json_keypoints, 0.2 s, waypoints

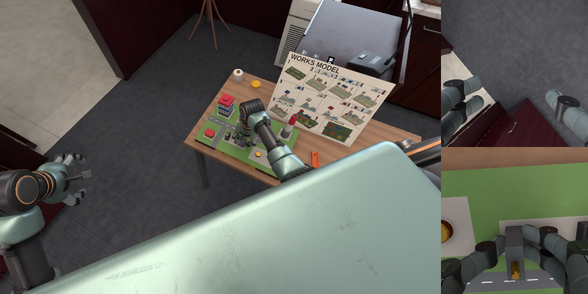R 470 -285 42, 0 2 -100, 77 64 1, 12, tips 0 -15 145, 12 15 146, -12 15 146. L 426 266 305, 46 0 -89, -88 16 -45, 66, tips 0 42 145, 12 -41 147, -12 -41 147. Base. Camera 112 -24 830, 43 -18 -89, -38 -92 0
{"right": {"points": [470.4, -287.0, 162.4, 458.0, -294.9, 42.2, 483.0, -274.3, 42.7], "thumb": [0.0, -14.8, 144.7], "index": [11.5, 14.5, 146.3], "middle": [-11.5, 15.0, 146.0]}, "left": {"points": [371.4, 265.6, 411.8, 388.5, 272.8, 285.7, 463.6, 259.0, 324.2], "thumb": [0.0, 41.9, 145.2], "index": [11.5, -40.8, 146.6], "middle": [-11.5, -40.8, 146.6]}, "base": [0.0, 0.0, 0.000]}

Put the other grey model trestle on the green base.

{"right": {"points": [470.9, -286.7, 159.3, 463.4, -291.0, 39.2, 478.9, -278.2, 39.5], "thumb": [0.0, 0.6, 137.8], "index": [11.5, 1.4, 141.4], "middle": [-11.5, 2.7, 141.1]}, "left": {"points": [371.4, 265.5, 411.7, 388.1, 272.8, 285.5, 464.1, 258.8, 324.4], "thumb": [0.0, 42.6, 145.2], "index": [11.5, -41.6, 146.6], "middle": [-11.5, -40.3, 146.5]}, "base": [0.1, 0.0, 0.000]}
